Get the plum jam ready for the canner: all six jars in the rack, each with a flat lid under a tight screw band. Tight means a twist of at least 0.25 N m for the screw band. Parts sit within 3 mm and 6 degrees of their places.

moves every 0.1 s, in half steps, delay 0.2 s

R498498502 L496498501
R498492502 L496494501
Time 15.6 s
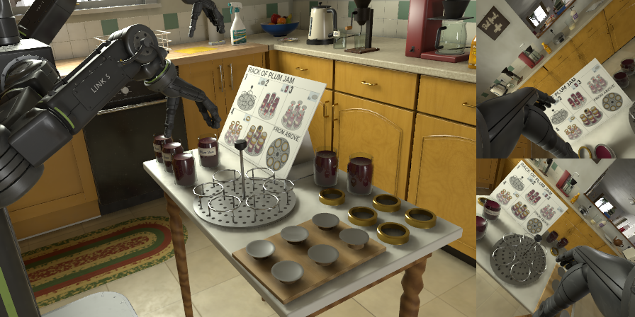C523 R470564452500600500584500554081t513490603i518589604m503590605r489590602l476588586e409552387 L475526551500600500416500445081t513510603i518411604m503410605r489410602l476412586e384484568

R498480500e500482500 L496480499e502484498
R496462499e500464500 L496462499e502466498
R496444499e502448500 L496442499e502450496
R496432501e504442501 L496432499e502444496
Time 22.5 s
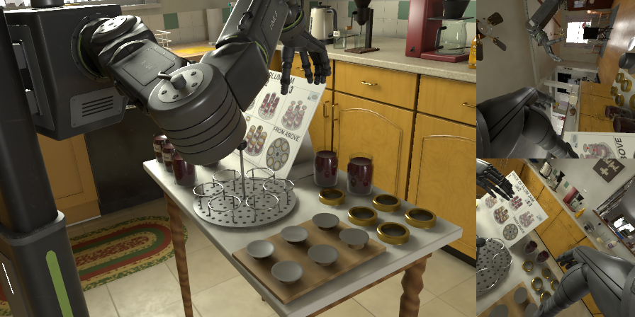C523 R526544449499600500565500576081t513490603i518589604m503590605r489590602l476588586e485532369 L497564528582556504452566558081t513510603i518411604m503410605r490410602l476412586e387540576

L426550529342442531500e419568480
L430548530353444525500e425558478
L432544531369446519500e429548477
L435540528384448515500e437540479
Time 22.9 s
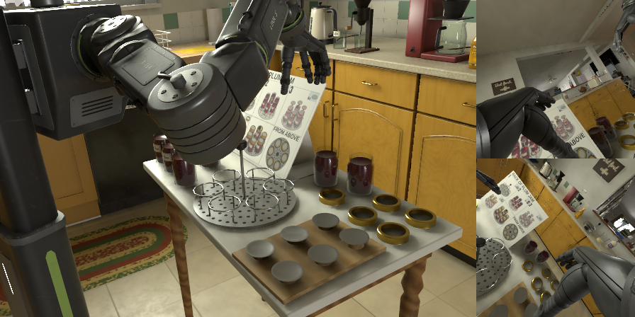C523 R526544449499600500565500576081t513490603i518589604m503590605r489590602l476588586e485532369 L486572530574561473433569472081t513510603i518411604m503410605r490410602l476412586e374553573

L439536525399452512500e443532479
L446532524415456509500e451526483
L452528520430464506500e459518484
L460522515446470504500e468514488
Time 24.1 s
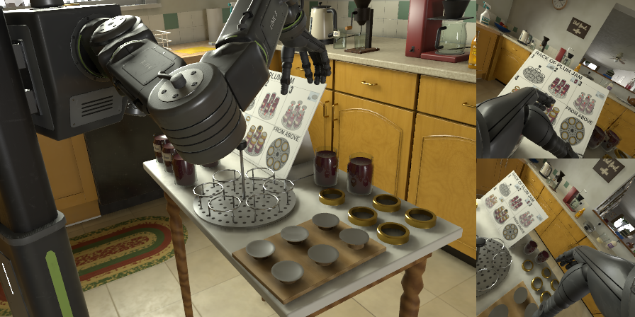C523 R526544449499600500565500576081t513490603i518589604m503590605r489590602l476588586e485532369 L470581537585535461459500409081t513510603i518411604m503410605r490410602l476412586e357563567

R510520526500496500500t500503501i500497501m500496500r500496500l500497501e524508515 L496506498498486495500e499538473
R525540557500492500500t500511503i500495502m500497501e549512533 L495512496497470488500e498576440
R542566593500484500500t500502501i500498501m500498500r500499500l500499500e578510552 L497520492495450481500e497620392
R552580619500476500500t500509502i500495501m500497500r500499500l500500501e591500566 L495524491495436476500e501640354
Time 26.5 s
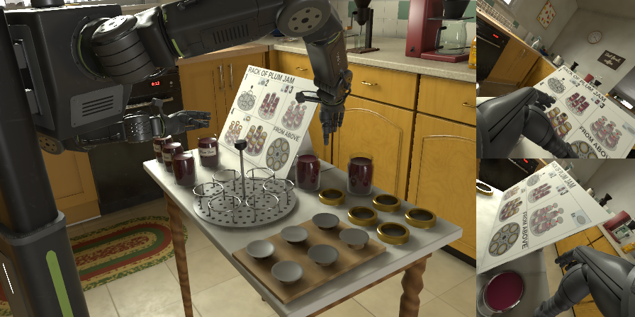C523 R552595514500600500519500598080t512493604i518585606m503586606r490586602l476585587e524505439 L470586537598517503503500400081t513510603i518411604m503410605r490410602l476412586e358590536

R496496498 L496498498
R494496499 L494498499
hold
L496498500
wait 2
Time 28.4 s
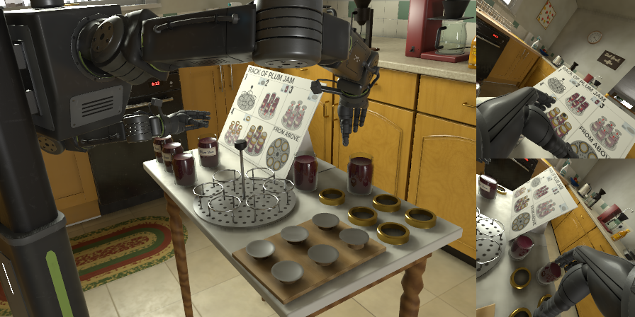C523 R555582475498600496522504597080t512493604i518585606m503586606r490586602l476585587e515513397 L469586537598517503503500400081t513510603i518411604m503410605r490410602l476412586e357590536

R442514527505496498500e462654496
R450506544506496496500e472632518
R463498545e483604529
R473494536504498495500e490572528
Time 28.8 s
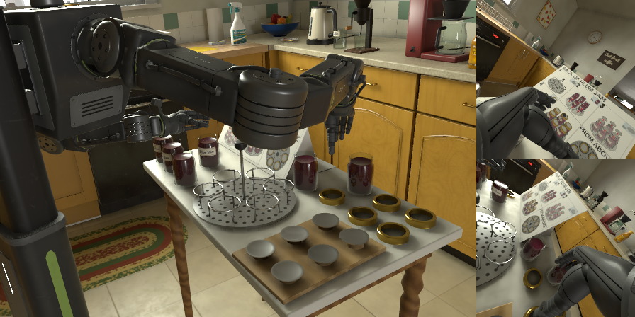C523 R546585474498600498520503598080t513493604i518585606m503586606r490586602l476585587e507537388 L469586537598518503503500400081t513510603i518411604m503410605r490410602l476412586e357590536

R483496523e494542519
hold
hold
hold
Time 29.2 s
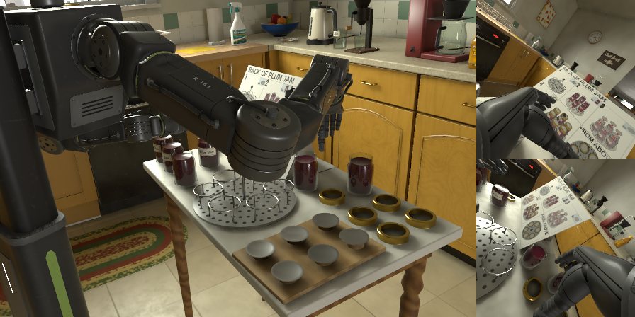C523 R542585480500600500519501598080t513493604i518585606m503586606r490586602l476585587e505550392 L469586537598518503503500400081t513510603i518411604m503410605r490410602l476412586e358590536

hold
R510504537e520512535
R523512578e532532575
R537520625e543554626
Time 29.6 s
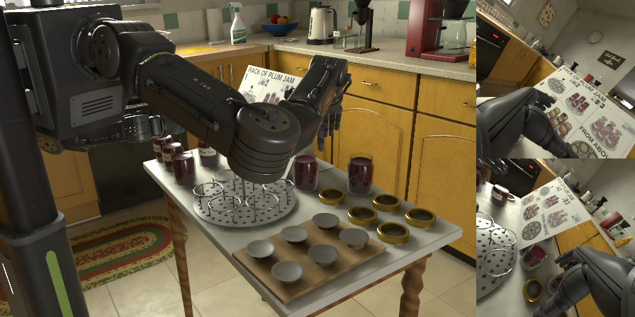C523 R542585480500600500519500598080t513493604i518585606m503586606r490586602l476585587e504551393 L469586537598517503503500400081t513510603i518411604m503410605r490410602l476412586e358590536

R543526655
R540528657
R535526640
R521528601
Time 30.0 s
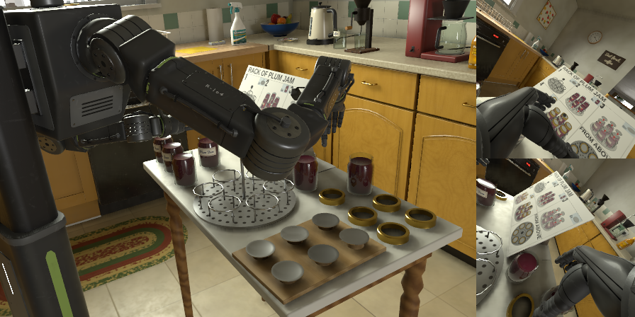C523 R548589498499600499520501598080t513493604i518585606m503586606r490586602l476585587e510558408 L470586537598518503503500400081t513510603i518411604m503410605r490410602l476412586e358590536

R511528564
R505522533
hold
hold
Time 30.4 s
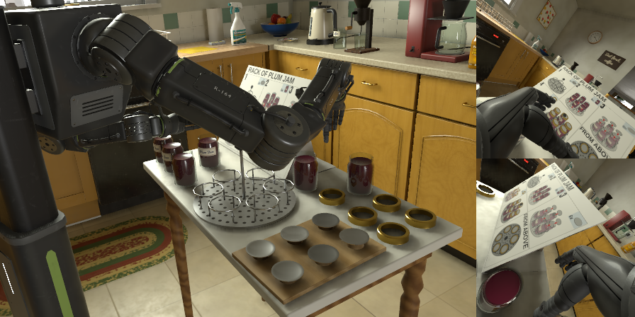C523 R552594513499600499519501598080t513493604i518585606m503586606r490586602l476585587e512563427 L469586537598518503503500400081t513510603i518411604m503410605r490410602l476412586e358590536

hold
R497500501
hold
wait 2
R479498484501514498500
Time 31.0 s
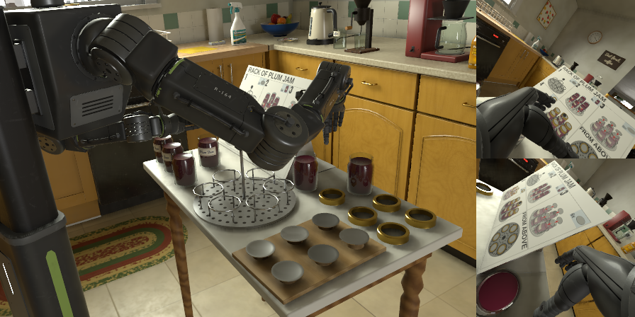C523 R552595515500600500519500598080t513493604i518585606m503586606r490586602l476585587e512564429 L469586537598517503503500400081t513510603i518411604m503410605r490410602l476412586e358590536

R458496471501528498500
R438496462503544499500
R429496462502550501500
R425498476500550500500e480512456
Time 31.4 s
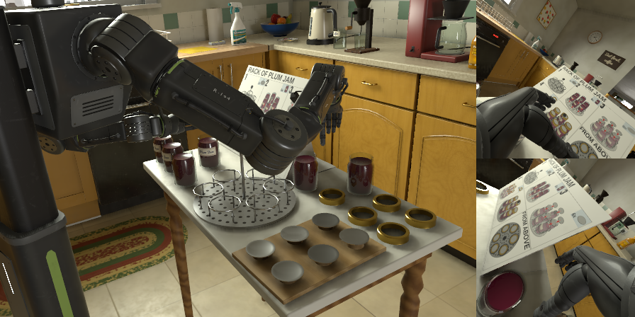C523 R549595512501600500527500596080t513493604i518585606m503586606r490586602l476585587e511564426 L469586537598517503503500400081t513510603i518411604m503410605r490410602l476412586e358590536

R429500488499544502500e488506473
R446500498500530500500e495500487
hold
R485498500500508500500
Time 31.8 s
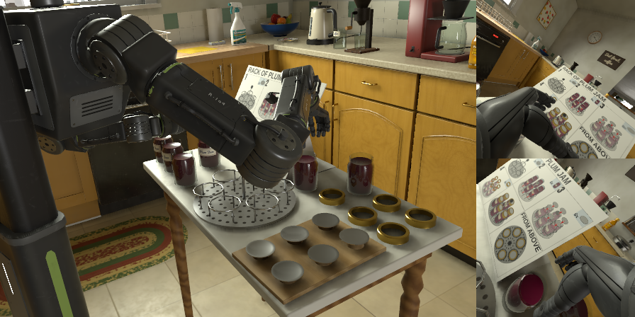C523 R538595508501600500551500586080t513493604i518585606m503586606r490586602l476585587e508566417 L469586537598517503503500400081t513510603i518411604m503410605r490410602l476412586e358590536

R494500499
hold
hold
R498518499
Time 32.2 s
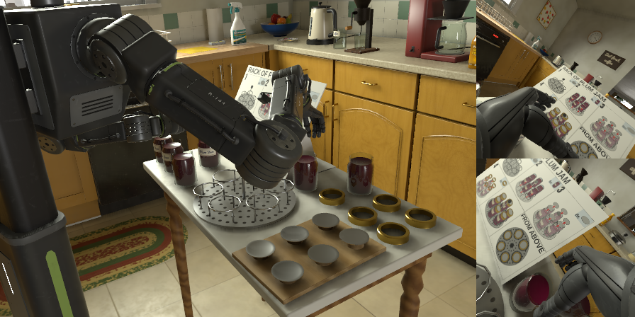C523 R536595508501600500556499583080t513493604i518585606m503586606r490586602l476585587e507566416 L469586537598517503503500400081t513510603i518411604m503410605r490410602l476412586e358590536

R498538499
R498554499499498502500
R498556499
R498548499
R498540499500500500500
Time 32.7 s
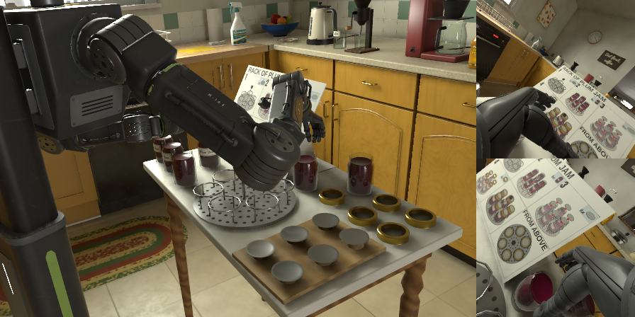C523 R536600508500600500555500583080t513493604i518585606m503586606r490586602l476585587e506568416 L469586537598517503503500400081t513510603i518411604m503410605r490410602l476412586e358590536

hold
hold
hold
hold
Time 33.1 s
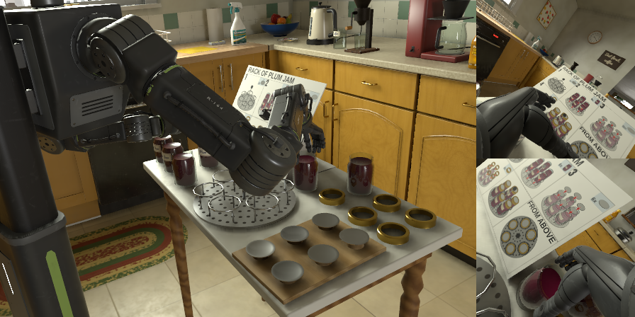C523 R536607508500600500555501584080t513493604i518585606m503586606r490586602l476585587e505570416 L469586537598517503503500400081t513510603i518411604m503410605r490410602l476412586e358590536

hold
Rt500507501i500497500m500496500r500495500l500498501
hold
Rt500506500i500497499m500496499r500495500
Rt500504500i500497500m500496500r500495500l500499501
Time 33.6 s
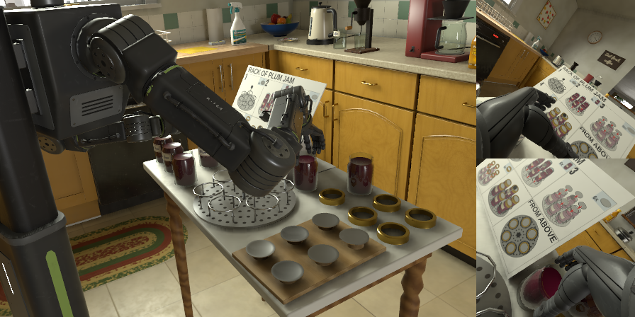C523 R536607508500600500555500583077t513495604i518584606m503585606r490585602l476584588e504570416 L469586537598517503503500400081t513510603i518411604m503410605r490410602l476412586e358590536

Rt500503500i500496500m500495500r500495500
Rt500504500i500495500m500495500r500495500l500498501
Rt500504500m500495500r500495500l500496502
Rt500504500i500496500m500495500r500495500l500495502
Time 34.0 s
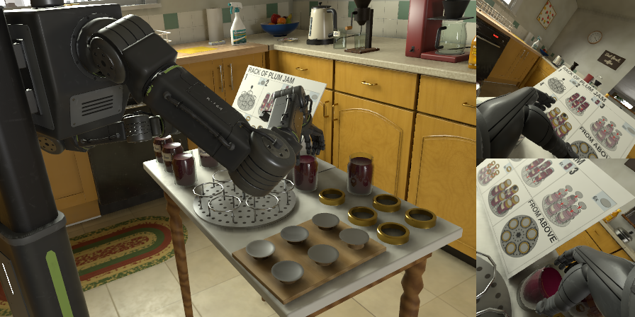C523 R536607508500600500555500583065t513502605i518579606m503579605r490578602l476582589e504570416 L469586537598517503503500400081t513510603i518411604m503410605r490410602l476412586e358590536

Rt500504500i500495500m500495500r500495500
Rt500504500m500501500r500495500l500496501
Rt500499500i500501500m500499500r500498500l500494501
Rt500512499i500495500m500496499r500499500
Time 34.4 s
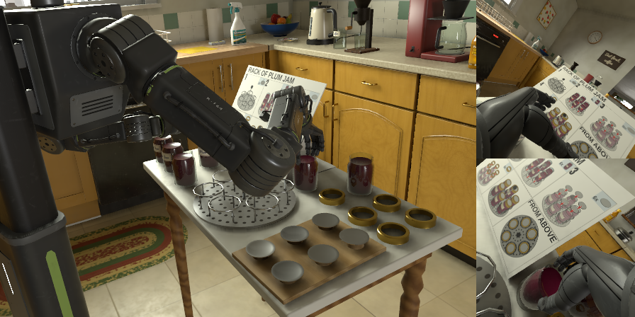C523 R536607508500600500555500583056t513505605i518574605m503574605r490571602l476577591e504570416 L469586537598517503503500400081t513510603i518411604m503410605r490410602l476412586e358590536

Rt501525497i500487500m500492499
Rt502534493i500482499m500490499
Rt503532493m500490499
R497500501t503533492i499481497m500487498r500497500l500498500
Rr500495499
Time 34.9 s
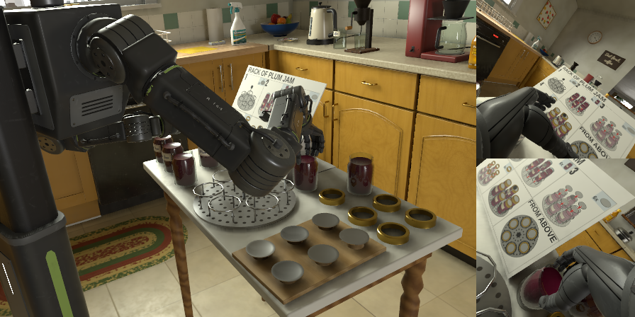C523 R536607508500600500555500583053t512508605i518573606m503574605r490569602l476571592e504570416 L469586537598517503503500400081t513510603i518411604m503410605r490410602l476412586e358590536

hold
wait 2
R498480499
R496462498
R495438498
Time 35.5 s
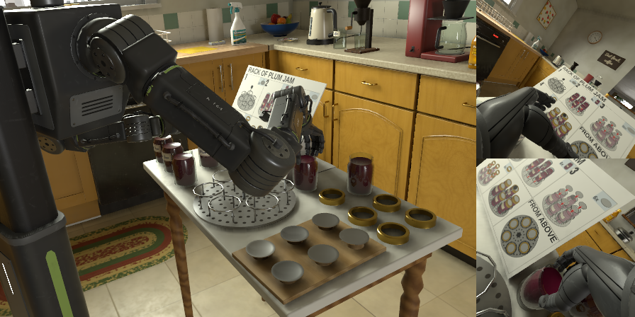C523 R536607508500600500555500584052t513508605i517572605m503574605r489568602l476569592e504570416 L469586537598517503503500400081t513510603i518411604m503410605r490410602l476412586e358590536

R485424494
R470410493e529460489
R450406493e537444486
R423408506t500533492i500481498e544436495
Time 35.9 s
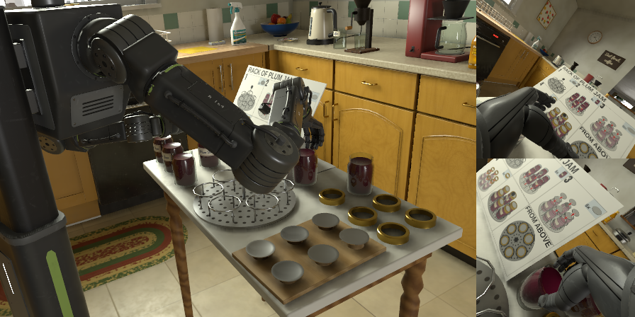C523 R536602508500600500555500583052t514508605i517573605m503573605r489568602l476569592e506568416 L470586537598518503503500400081t513510603i518411604m503410605r490410602l476412586e358590536

R397418520e544438515
R376430544e546446549
R361442563501500503500e557426580
R355454580e565400610
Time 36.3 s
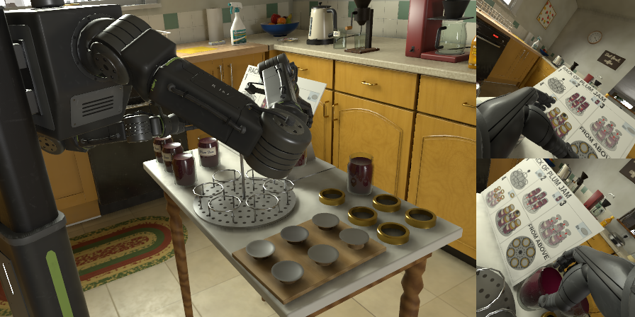C523 R526587508500600500555500583052t513508605i517572605m503573605r489568602l476569592e512559415 L469586537598517503503500400081t513510603i518411604m503410605r490410602l476412586e358590536

R356464589e562370641
R360472594e546360664
R367478594498500499500e520364677
R386482585e498386663
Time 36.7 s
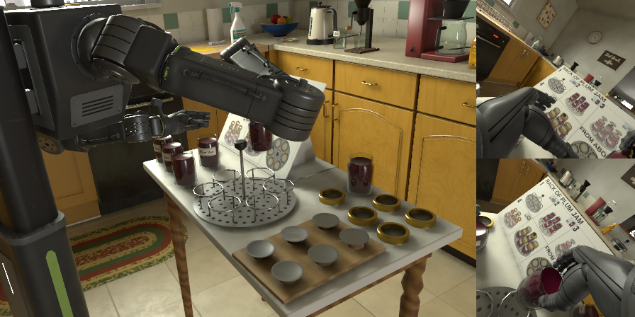C523 R505580520499600501555500584052t513508605i518572605m503573605r489568602l476569592e520547430 L469586537598517503503500400081t513510603i518411604m503410605r490410602l476412586e358590536

R407484573e483406639
R438488547e482440590
Re486466551
hold
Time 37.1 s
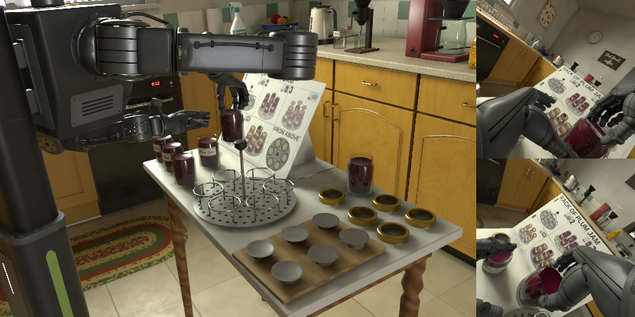C523 R486578533499600500555500583052t513508605i518573605m503573605r489568602l476569592e522529455 L469586537598517503503500400081t513510603i518411604m503410605r490410602l476412586e358590536

hold
hold
hold
L524500500
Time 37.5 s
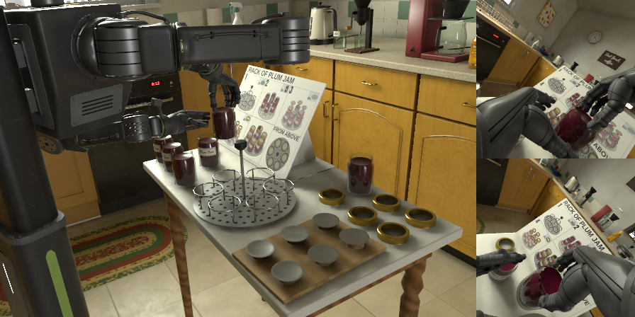C523 R482577537500600500555500583052t513508605i518573605m503573605r489568602l476569592e521525461 L469586537598517503503500400081t513510603i518411604m503410605r490410602l476412586e357590536

L548500499
L572500501
Rt499533492r501496500 L579500500503500499500e577508494
L570498500
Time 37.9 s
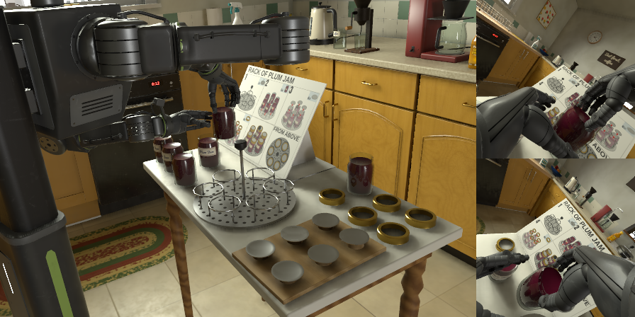C523 R482577537500600500555500583052t513508605i518572605m503573605r489568602l476569592e521525461 L472586537598517503503500400081t513510603i518411604m503410605r490410602l476412586e360590535

L555498498
L533498499
L516498498
hold
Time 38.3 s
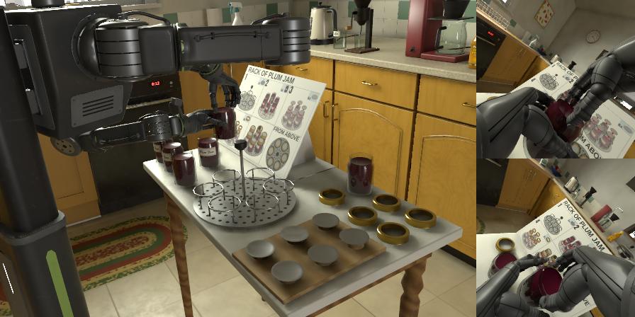C523 R482577537500600500555500583052t512508605i518572605m503574605r490568602l476569592e521525461 L484586537599517503503501400081t513510603i518411604m503410605r490410602l476412586e371591534

hold
Rt503533492
hold
Li500502501m500503500r500503500l500502501
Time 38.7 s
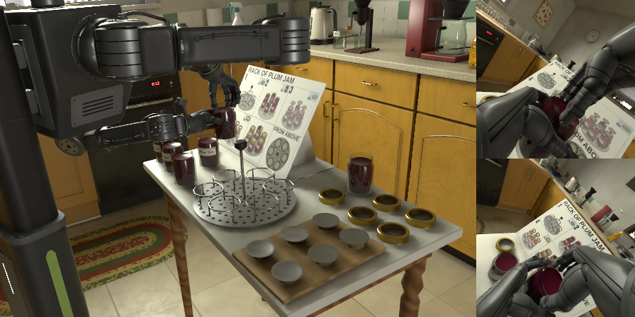C523 R482577537500600500555500584052t511508605i518572605m503574605r490568602l476569592e521525461 L486586537599517503503501400081t513511603i518411604m503410605r490410602l476412586e373591534

Li500505501m500505500r500505500l500503502
Lm500505500r500505500
Li500505500m500505500r500505500
Li500505500m500505500r500505500l500503502
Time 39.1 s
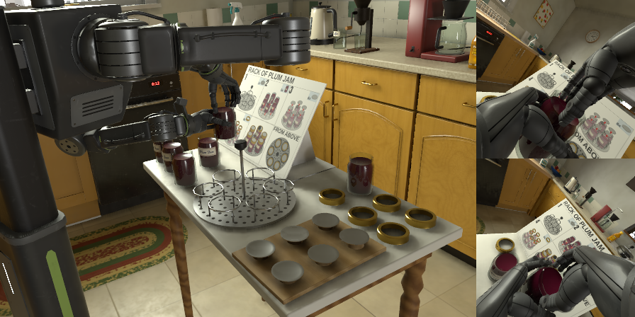C523 R482577537500600500555500584052t512508605i518573605m503574605r490568602l476569592e521525461 L486586537599517503503501400081t513511603i518415605m503414605r490414602l476414587e373591534

Li500505500m500505500r500505500l500504502
Li500505500m500505500r500505500
Li500505500m500505500r500505500l500503501
Li500505500m500505500r500505500l500503501
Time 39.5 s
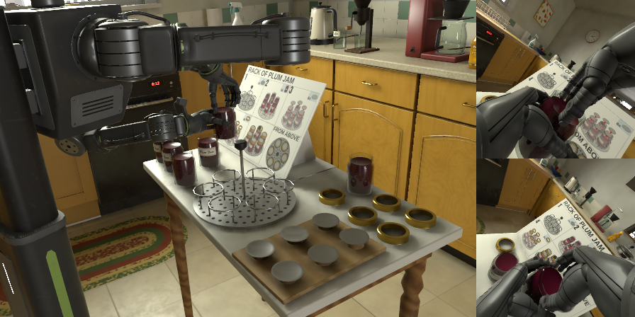C523 R482577537500600500555500584052t512508605i518572605m503574605r490568602l476569592e521525461 L486586537599517503503501400078t513511603i518421605m503420605r490420602l476418589e373591534

Li500505500m500505500r500505500
Li500505500m500505500r500505500l500505502
Li500505500m500505500r500505500l501510502
Rt503533492 Li500505500m500505500r499500500
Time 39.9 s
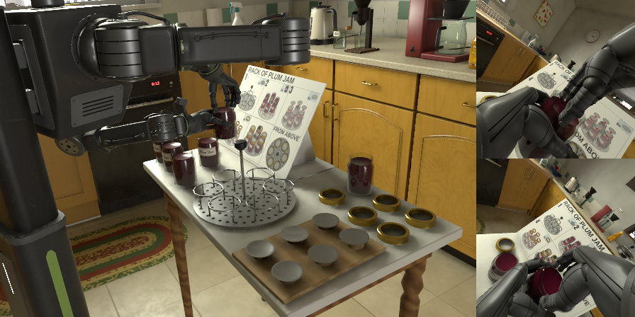C523 R482577537500600500555500584052t512508605i518572605m503574605r490568602l476569592e521525461 L486586537599517503503501400072t513511603i518428605m504426605r490426602l476421590e373591534

Li500499500m500505500r500499500l500503500
Lt500491503i500503500m500501500r500501500
Lt500471505i500513499m500505499r500503500l500502500
Lt501454501i500522496m500511497r500505500l501504501
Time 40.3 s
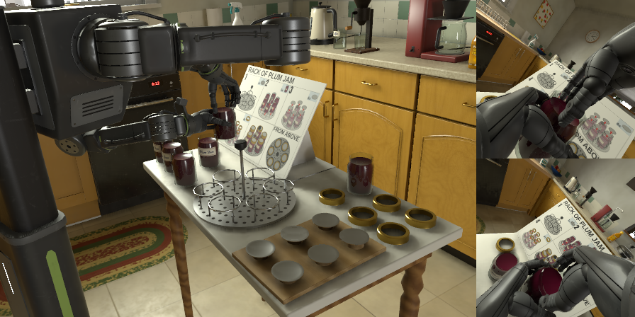C523 R482577537500600500555500584052t512508605i518572605m503574605r490568602l476569592e521525461 L486586538599517503503501400070t513513603i517430605m504430605r489427602l477428591e373591534

Lt502450499i499526495m500514497r500507500l501506501
Li499527494m500515496r501508499l501507501
Lt500458497
hold
